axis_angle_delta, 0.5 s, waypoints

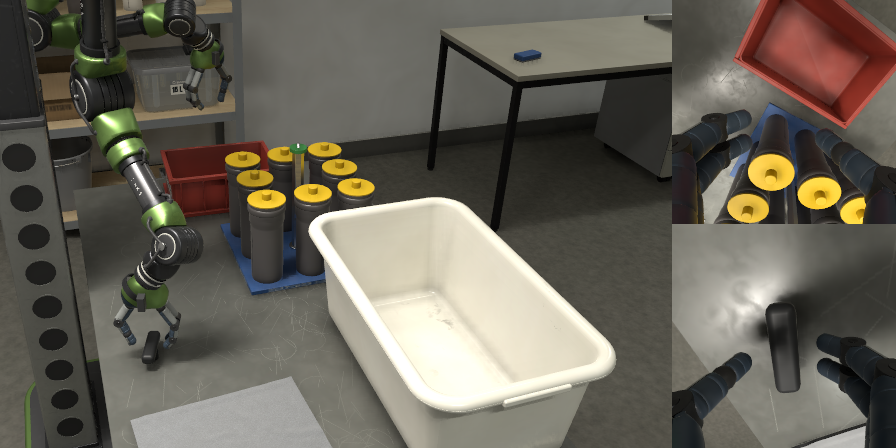R 76 -371 49, 0 1 -100, 95 -31 0, 55, tips 0 -36 145, 12 36 147, -12 36 146. L 328 180 333, 0 1 -100, 91 41 0, 53, tips 0 36 145, 12 -35 146, -12 -34 146. Base. Camera -24 -1627 1038, 32 80 -50, 94 -35 4

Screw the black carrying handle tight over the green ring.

right position: 0.0 0.1 -1.4; rotation: -0.07 0.09 -0.99 0.3; gripper: 5.0; thumb: 0.0 0.2 0.0; index: 0.0 -0.2 0.0; middle: 0.0 -0.3 0.0
left position: 0.0 0.0 0.0; gripper: 5.4; thumb: 0.0 0.0 0.0; index: 0.0 0.0 0.0; middle: 0.0 0.0 0.0
base: 0.0 0.0 0.0
